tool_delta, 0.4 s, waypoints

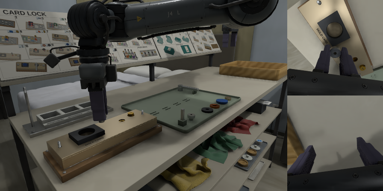R 494 49 1113, 0 100 0, -73 0 -69, 94. L -110 168 418, 0 100 1, -6 -1 100, 24. Base. Camera 271, -1 29 96, 100 3 0

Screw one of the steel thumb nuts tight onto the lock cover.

R500500500 L576456500501501473491 B500500500
